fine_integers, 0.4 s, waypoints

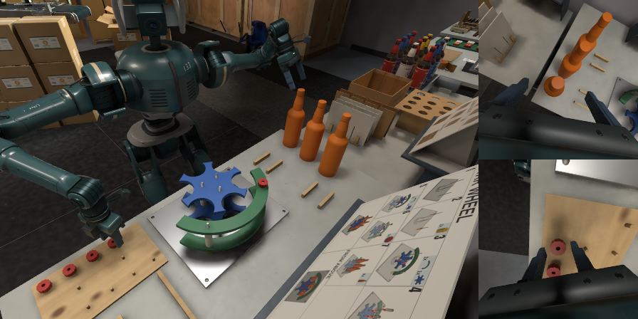R 369 -379 33, 0 0 -100, 89 47 0, 48. L 313 453 303, 50 18 -85, 35 -94 0, 110. Base. Camera 919 -362 724, -57 49 -65, 63 78 3
36868,-37859,3332,-16242,-26877,3,4768,31284,45261,30255,-28856,-5202,-8251,11000,0,0,0

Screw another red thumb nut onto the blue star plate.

36868,-37859,1532,-16265,-26876,-16,4768,31285,45234,30294,-28862,-5211,-8250,11000,-7,11,-2
